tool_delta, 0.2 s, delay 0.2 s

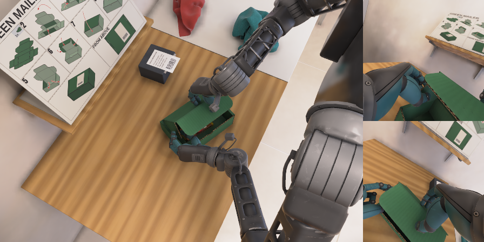R 37 939 496, 12 99 -9, -78 15 61, 44, tips 15 17 125, 23 75 125, 6 76 125, -10 41 66. L -48 1008 419, -41 46 79, 91 17 38, 13, tips 19 -34 123, 25 -64 126, 7 -60 126, -10 -43 56. Base. Camera 1138, -4 91 42, 100 4 0

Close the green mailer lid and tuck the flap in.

R501495507489500500498t500502500i501500500m500500500r500500499 L481489466495489499514t497508501i499495499m499491499r500502509
